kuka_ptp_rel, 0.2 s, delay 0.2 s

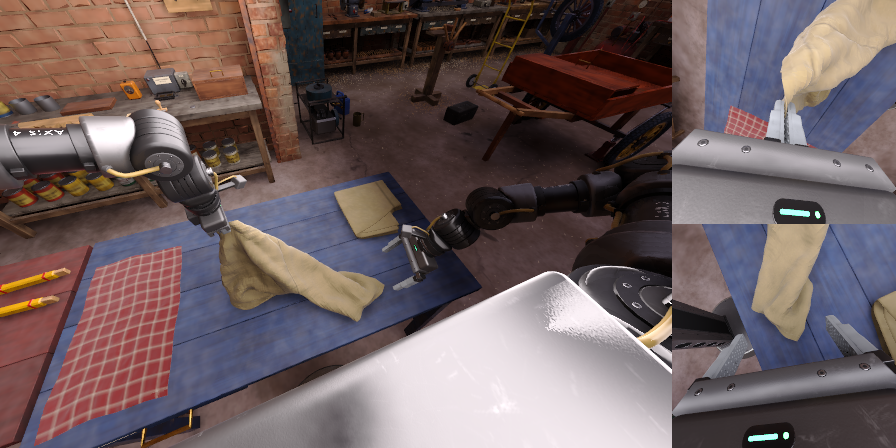R joints 76 76 -112 129 -32 -8 53, 351 -295 959, 17 54 -83, 97 -24 4, 110. L joints 105 14 -113 98 -69 -1 92, 570 114 1075, 23 2 -97, -96 -13 -23, 3. Torso joints 857. Base. Camera 121 -28 1547, 58 -23 -78, -37 -93 0

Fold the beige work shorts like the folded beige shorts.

R: PTP_REL {A1 -1.24, A2 1.19, A3 -0.04, A4 1.11, A5 2.87, A6 -1.57, A7 0.32}
L: PTP_REL {A1 2.42, A2 -0.14, A3 0.94, A4 2.80, A5 -0.47, A6 -1.80, A7 -1.99}
L: GRIP(1.9)
